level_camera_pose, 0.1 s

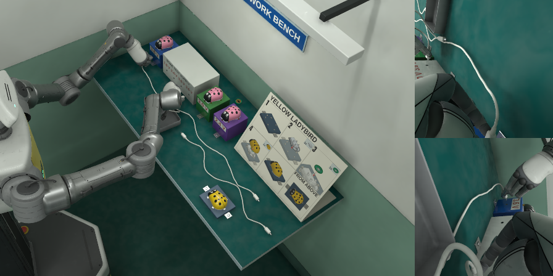R -27 1612 1438, 52 76 40, -59 -2 81, 0, tips 17 39 134, 18 62 136, 7 48 67, -11 47 60. L -191 1612 1665, 37 72 59, -55 -34 76, 0, tips 17 -39 134, 17 -63 136, 7 -49 67, -11 -47 60. Base. Camera 1661, 5 80 60, 100 -6 0
R493903609552576540441498581000t500500500i500500500m500500500r500500500 L452903666537572559445466576000t500500500i500500500m500500500r500500500 B500500500

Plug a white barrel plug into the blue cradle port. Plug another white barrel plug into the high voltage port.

Rt501514496i502485495 Lt504489496i502513495r500501500
